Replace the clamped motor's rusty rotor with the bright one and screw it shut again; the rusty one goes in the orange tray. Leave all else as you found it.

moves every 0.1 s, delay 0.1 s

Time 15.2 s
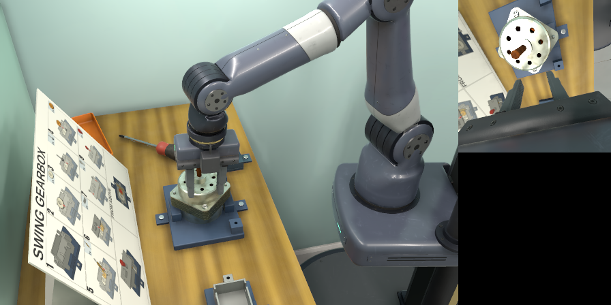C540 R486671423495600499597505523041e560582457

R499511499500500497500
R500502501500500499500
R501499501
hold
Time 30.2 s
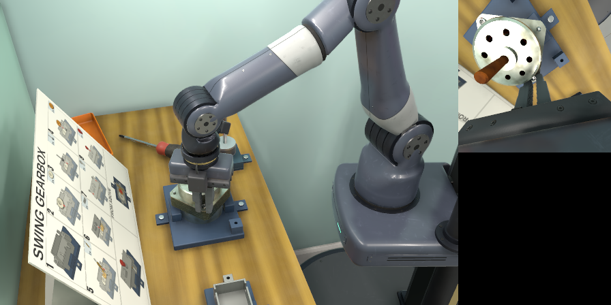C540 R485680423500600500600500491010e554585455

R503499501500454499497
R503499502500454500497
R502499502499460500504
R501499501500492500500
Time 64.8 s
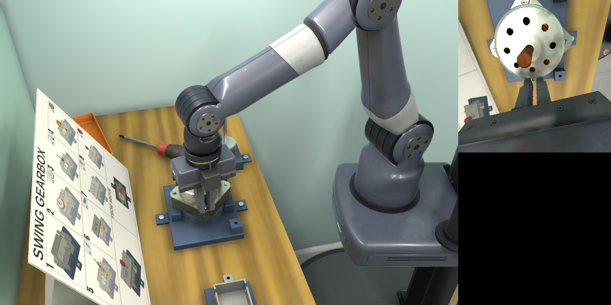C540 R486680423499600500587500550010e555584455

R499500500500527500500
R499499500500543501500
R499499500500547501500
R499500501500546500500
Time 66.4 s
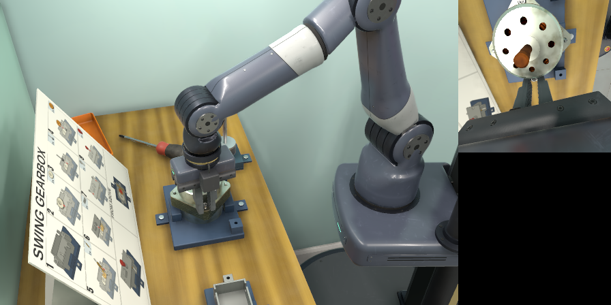C540 R485680423500600500596500530014e555584455

R499500501500540501493
R501499501500508500500
R502499501500474500500
R503499501500457500500
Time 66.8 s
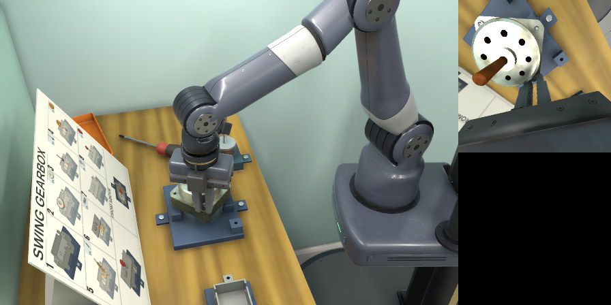C540 R485680423500600500599500485010e554585455

R503499501500454500500
R503499502500454499497
R502499502500457499495
R502498502500472500500
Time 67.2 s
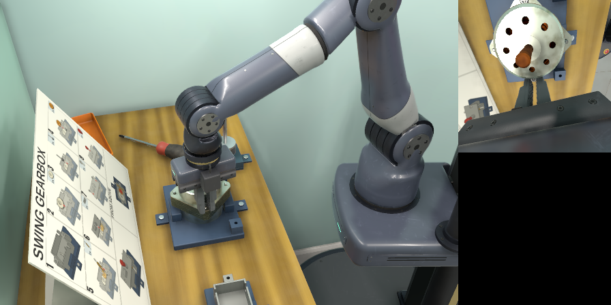C540 R486680423500600500587500549010e555584455

R501497501
R501496501
hold
R501496501500500500500
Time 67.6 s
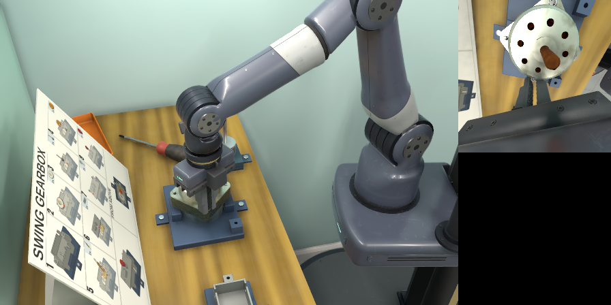C540 R486680423500600500573500569009e556584455

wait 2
R500498501
R500499501500503500510
R499499500500519500504
R499499500500537500500
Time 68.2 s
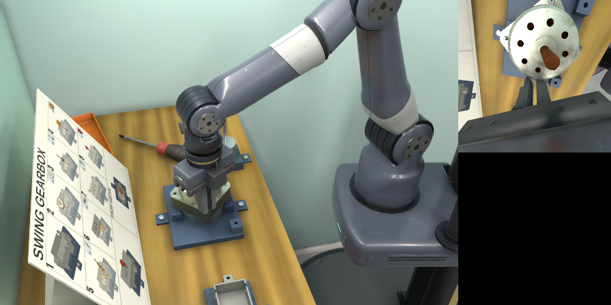C540 R486680423500600500574500568009e555584455

R499501500500546500500
R499501500500547501500
R499500500500546501500
R500499501500539500493
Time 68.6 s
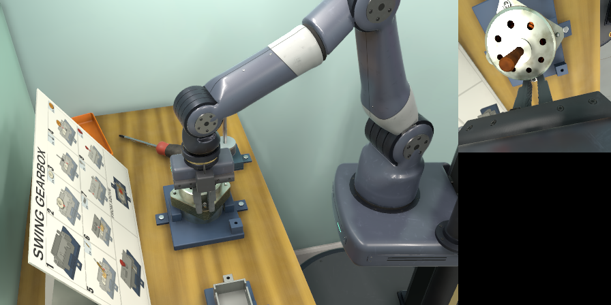C540 R485680423500600500599500512013e555584455

R500499501500508500500
R502500501500473500500
R503500501500456500500
R503500502500453499497
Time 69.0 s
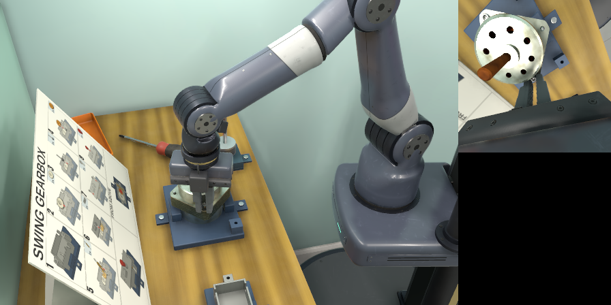C540 R485680423500600500600500499010e555584455

R503500502500453499497
R502500502500459500510
R500500501500492500504
R499500500500527500500
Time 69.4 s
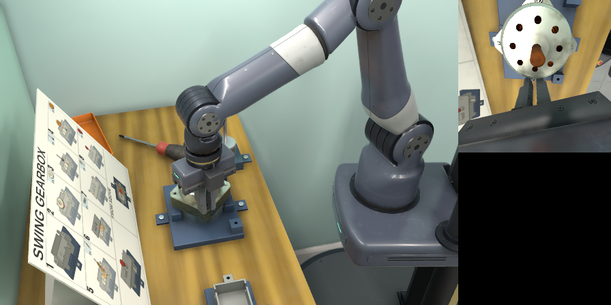C540 R486680423500600500579500561010e555584455

R499499500500543500500
R499499500500546500500
R498499501500546501500
R499499501500540501493
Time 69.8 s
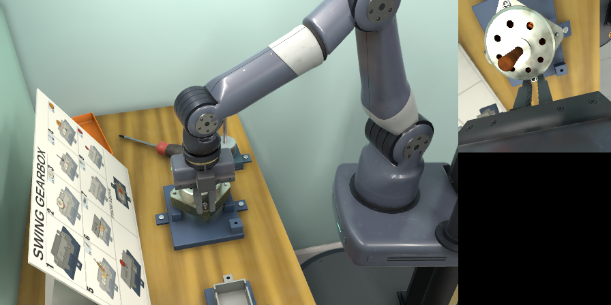C540 R485680423500600500599500513014e555584455

R500499501500509500500
R502500501500473499500
R503500501500456500500
R503500501500453500497
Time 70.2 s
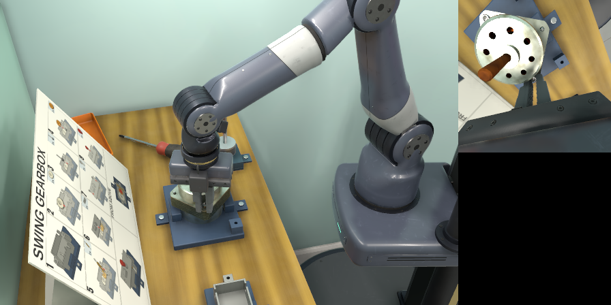C540 R485680423500600500600500499010e554585455

R503500501500454499497
R502500502500459499504
R501500501499492500500
R499500500500527500500
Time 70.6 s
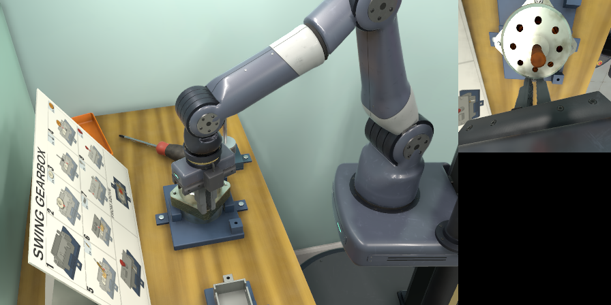C540 R486680423500600501579500561010e555584455

R498500500500543500500
R498499500500546501500
R499499501500547501500
R499499501500541500493
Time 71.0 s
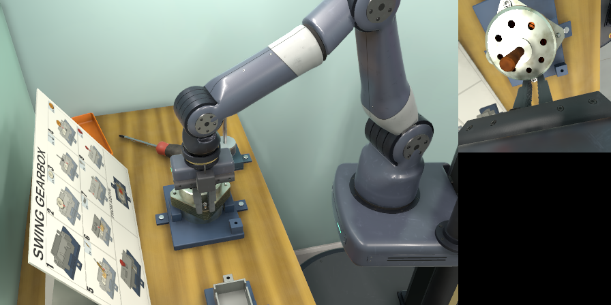C540 R485680423500600500599500513014e555584455

R500500501500508500500
R502500500500473500500
R503500500500457500500
R503500501500452500500
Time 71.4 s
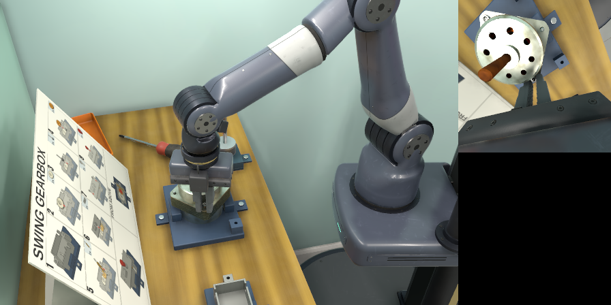C540 R485680423500600500600500498010e554584455

R503500501499453499497
R502500501499457499495
R502498501500473500500
R501497501500490500500
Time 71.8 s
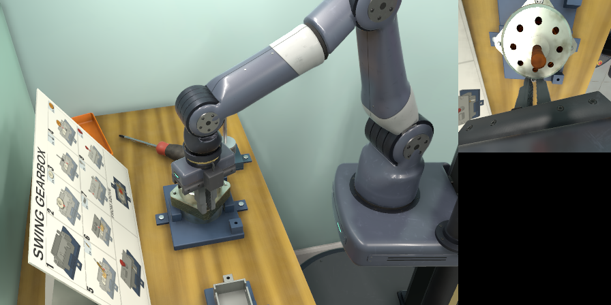C540 R486680423500600500578500562010e555584455

hold
hold
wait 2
R501498500
R500500500500503500510
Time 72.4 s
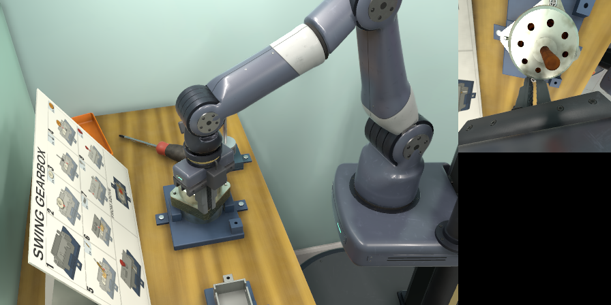C540 R486680423500600500573500569009e555584455

R500500500500519500504
R499500500500537500500
R499500500500545500500
R499500500500546501500
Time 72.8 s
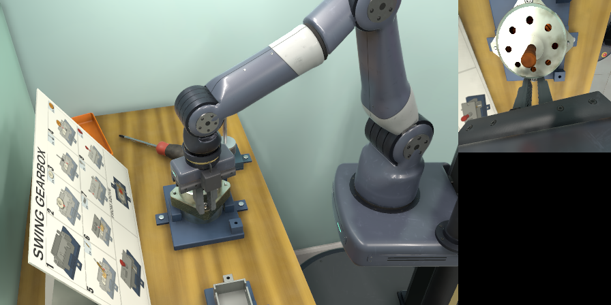C540 R486680423500600500593500538013e555584455

R499500501500546501500
R499499501500540500493
R500499501500508500500
R502499501500473500500
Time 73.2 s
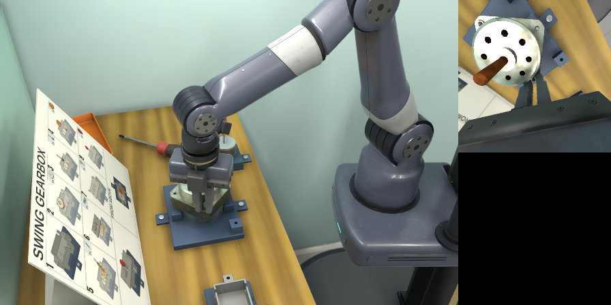C540 R485680423500600500598500480010e554585455

R503499501500456500500
R503499501500453500497
R503499502500453499497
R502499502500460499510
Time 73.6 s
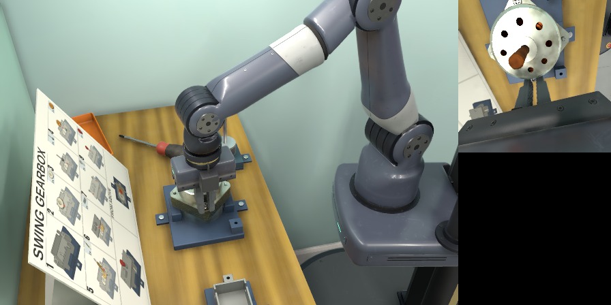C540 R486680423500600500591500541010e555584455

R501500501500492500504
R499500500500527500500
R498499500500544500500
R498499500500547500500
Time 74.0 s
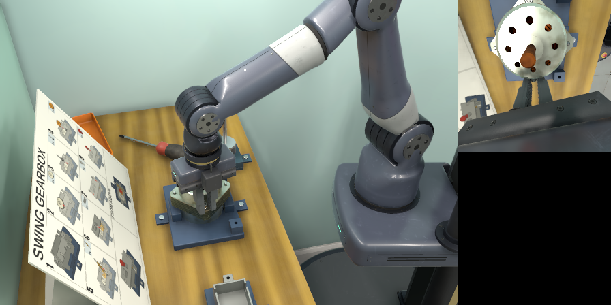C540 R486680423500600500593500538014e555584455

R499500500500546500500
R499500501500539501493
R501499501500507500500
R502499501500473500500
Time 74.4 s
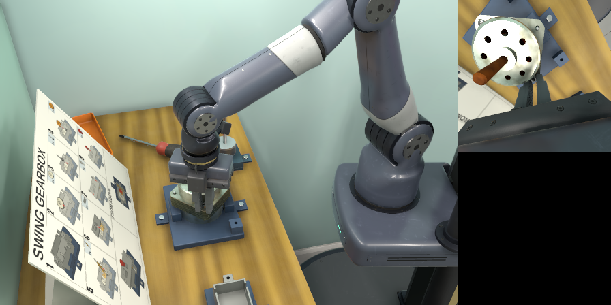C540 R485680423500600500598500480010e554585455

R503499501500456500500
R503499502500454500497
R502499502500454500497
R502499502500461500504
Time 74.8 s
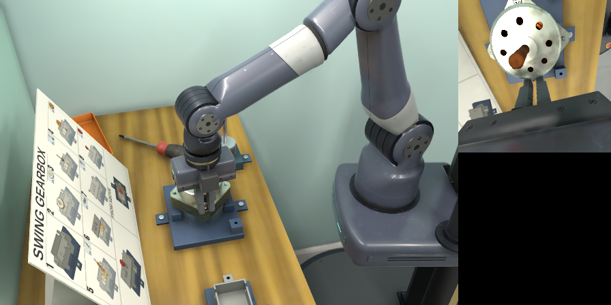C540 R486680423500600500591500542010e555584455

R500499501500492500500
R499499500500526500500
R499500500500544500500
R499500500500547500500
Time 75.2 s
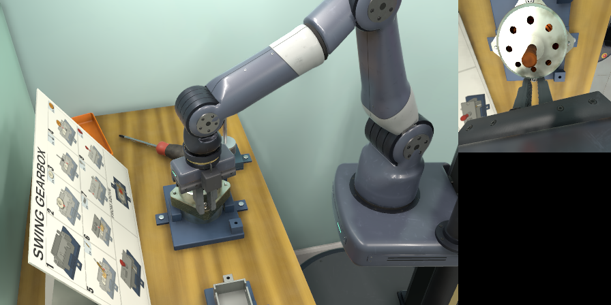C540 R486680423500600500592500539014e555584455

R498499501500547500500
R499499501500540500493
R501500501500508500500
R502500500500473500500
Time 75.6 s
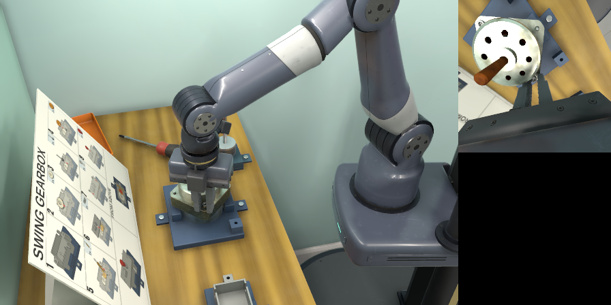C540 R485680423500600500598500480011e554585455

R503500501500456500500
R503500501500454500500
R503500501500454500497
R502499502499456499495
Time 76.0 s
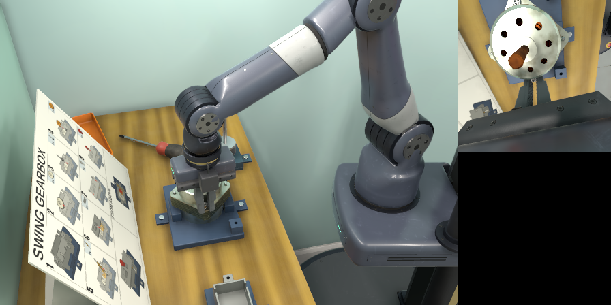C540 R486680423500600501591500542010e555584455

R502498501499473499500
R501497501
hold
hold
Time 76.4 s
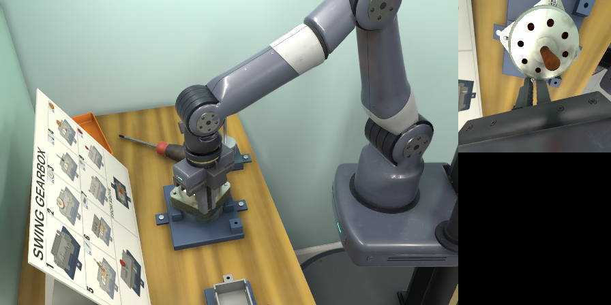C540 R486680423500600500573500569009e555584455

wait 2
R501498501
R500500500500503500510
R500500500500519500504
R500500501501537500500
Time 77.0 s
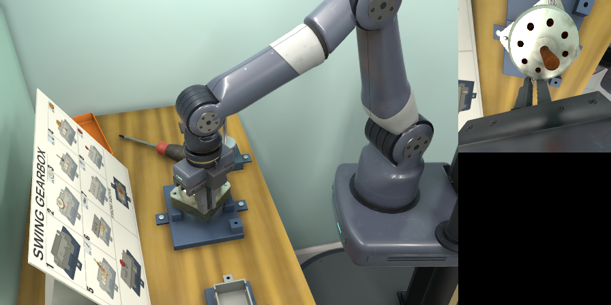C540 R486680423500600500574500567015e555584455

R499500500500545501500
R498500500500546501500
R499500501500546500500
R499499501500540500493
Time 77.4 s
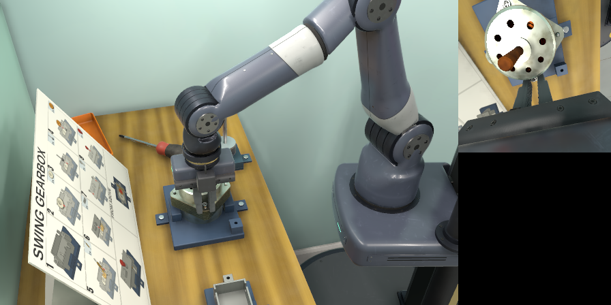C540 R485680423500600500599500513013e555584455

R500499501500508500500
R502499501500474500500
R503499501500456500500
R503499501500453500497
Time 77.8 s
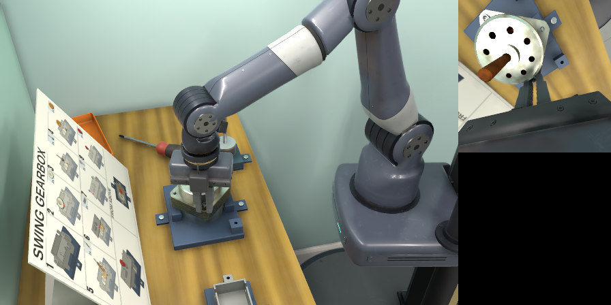C540 R485680423500600500600500499010e555584455

R503499501500454499497
R502499502500460499510
R501499501500493500504
R499500500500526500500
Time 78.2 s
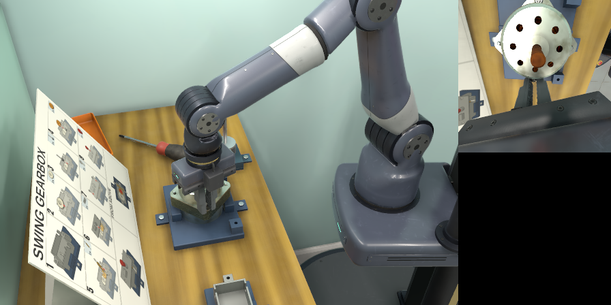C540 R486680423500600500580500560015e555584455

R499500500500543500500
R498499500500546500500
R499499501500547501500
R499500501500541501493
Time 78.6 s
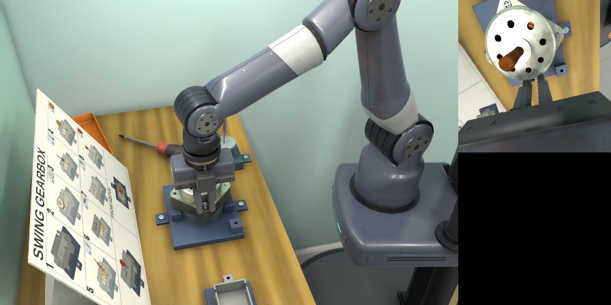C540 R485680423500600500599500513014e554584455

R500500501500508500500
R502500501500473499500
R503500501500457500500
R503500501500454500497
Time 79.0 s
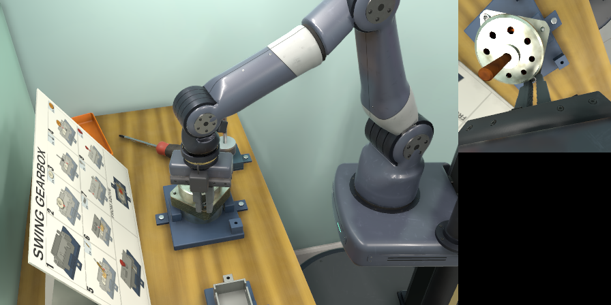C540 R485680423500600500600500500010e554585455

R503500501500453499497
R502500502500459499504
R501500501499492500500
R499500500500527500500
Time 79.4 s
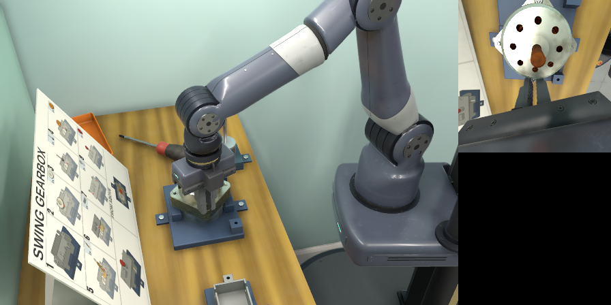C540 R486680423500600501579500561010e555584455

R498499500500544500500
R498499500500547501500
R499499501500547501500
R499499500500540500493
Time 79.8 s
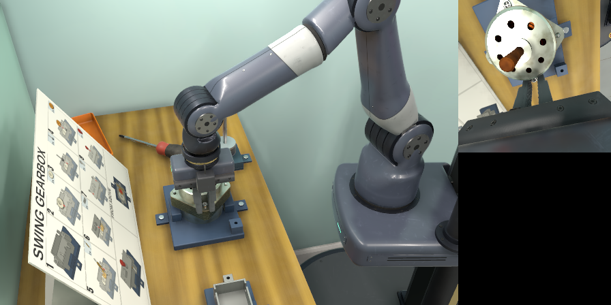C540 R485680423500600500599500513014e555584455

R500499501500507500500
R502500501500473500500
R503500501500456500500
R503500501500454499500
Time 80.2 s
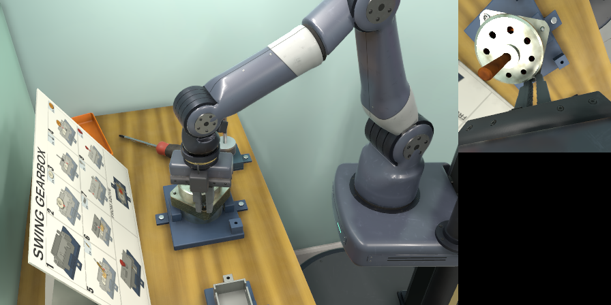C540 R485680423500600500600500499010e555584455

R503500502500453499497
R502500502499457500500
R501498502499473500495
R501497501
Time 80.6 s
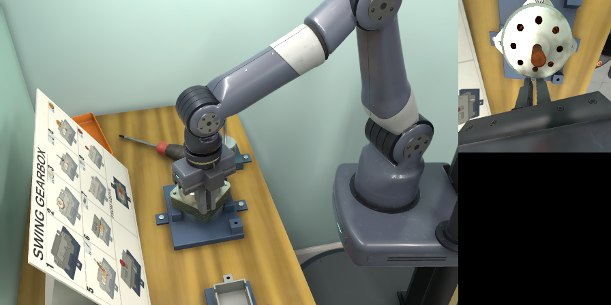C540 R486680423500600500578500563010e555584455

hold
hold
R500498501
R500500501500503500510
R499500500501519500504
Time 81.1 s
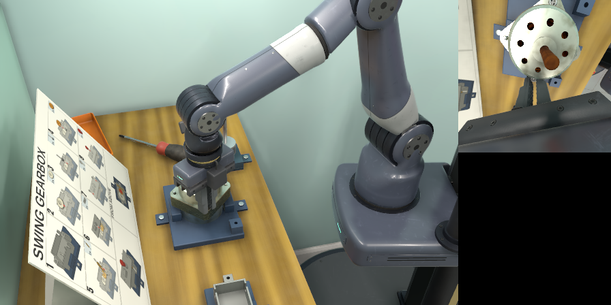C540 R486680423500600500573500569009e556584455

R499500500501537500500
R499500500500546500500
R499500501500546501500
R499500501500546501500
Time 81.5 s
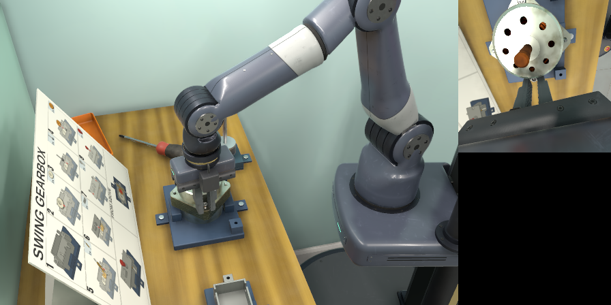C540 R485680423500600500596500530013e555584455

R499499501500540500493
R500499501500509500500
R502499501500474500500
R503499501500456500500
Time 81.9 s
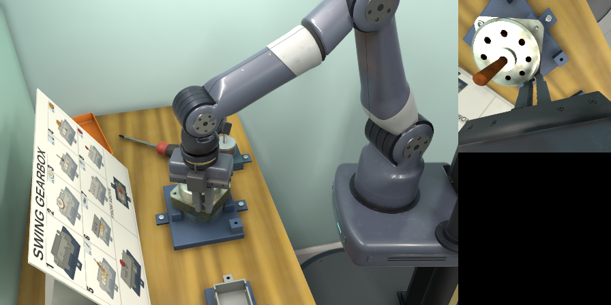C540 R485680423500600500599500484010e554585455

R503499501500453500497
R503499501500454499497
R502500502500459499510
R500500501500492500504
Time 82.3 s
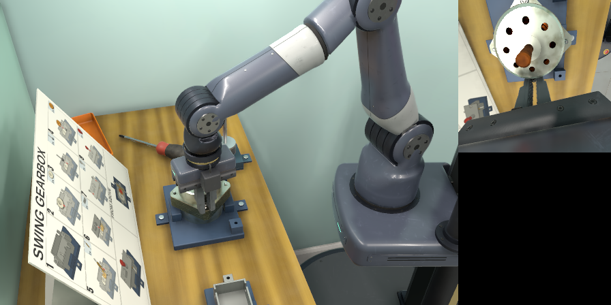C540 R486680423500600500587500549010e555584455

R499499500500527501500
R499499500500543501500
R499499500500546500500
R498500501500547500500
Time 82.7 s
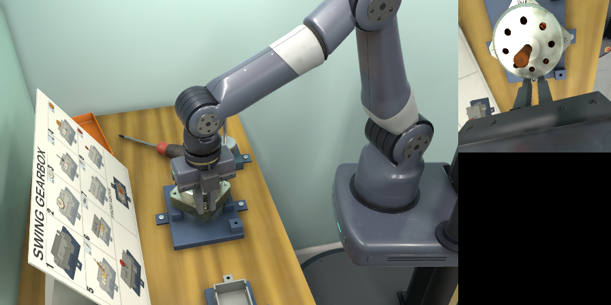C540 R486680423500600501595500530014e555584455

R499500501500541500492
R501499501500509500500
R502499501499473500500
R502500501499457500500
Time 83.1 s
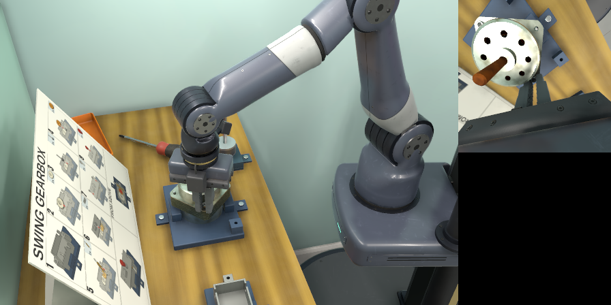C540 R485680423500600500599500485010e554585455

R503500501500453500500
R503499501500453500500
R502499501500461500510
R501499501500492500504
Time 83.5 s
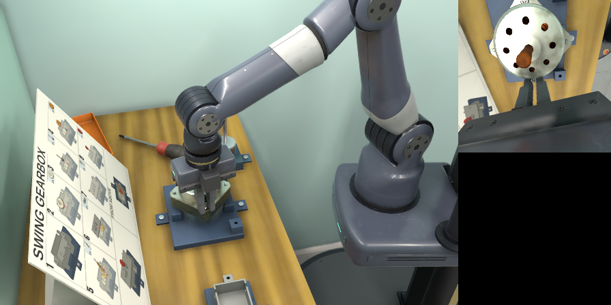C540 R486680423500600500587500549009e555584455

R499499500500527500500
R498499500500544500500
R499500500500547500500
R499500501500546501500
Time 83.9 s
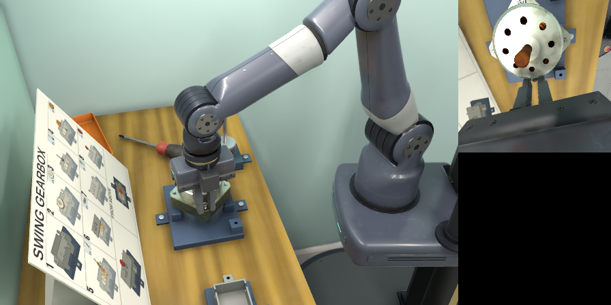C540 R485680423500600500596500530013e555584455

R499500501500540501493
R500499501500508500500
R502499501500473500500
R503500501500457500500
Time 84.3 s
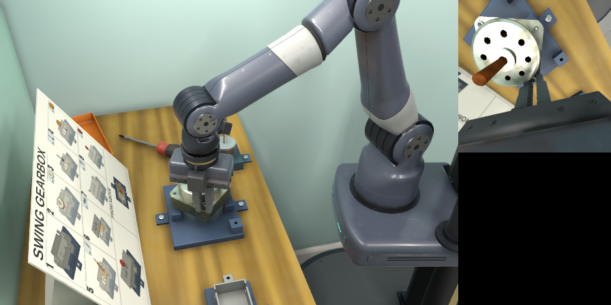C540 R485680423500600500599500485010e554585455

R503500501500453500497
R502499501499453499497
R502499501499457499495
R502498502500473500500
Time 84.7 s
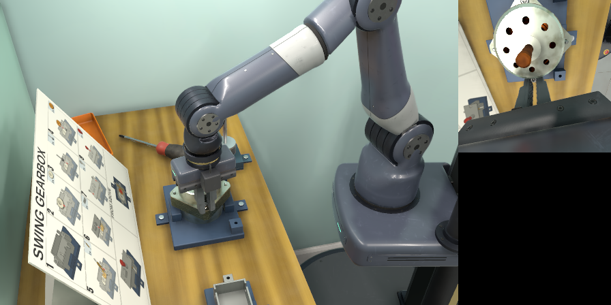C540 R486680423500600500587500549010e555584455

R502497501
R501497501500499500500
hold
hold
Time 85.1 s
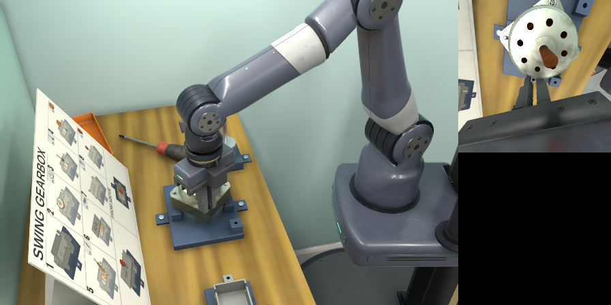C540 R486680423500600500573500569009e556584455

hold
R500491501
R501482501
R501475501
R502474500500499500500
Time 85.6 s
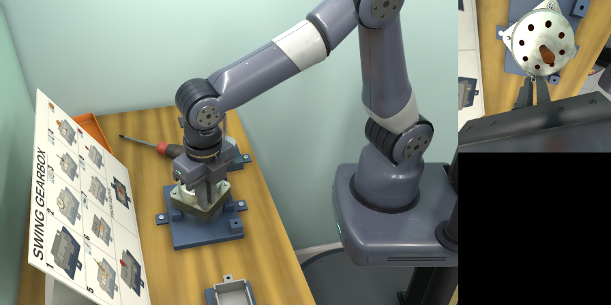C540 R486676423500600500573500569009e557583456

R506480500500497500500
R511490500500495500500
R519496499500491500500
R526500498500488500500
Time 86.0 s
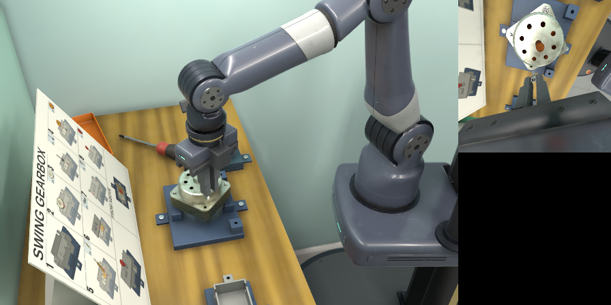C540 R489668423500600500570500572009e561582457

R527503497500487500500
R524506498500488499500
R517514499500492499500
R510521500500496500500
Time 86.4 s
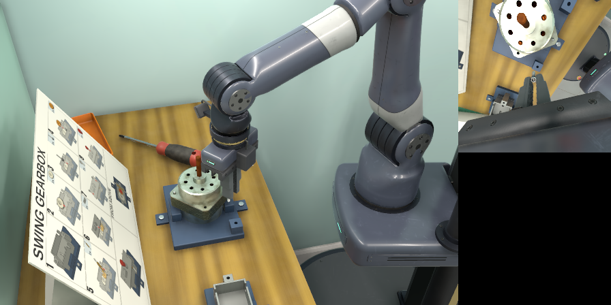C540 R499669422500600501556500583009e569579459

R504521500
R501518500499499500500
R500511501
R500504501500500500500
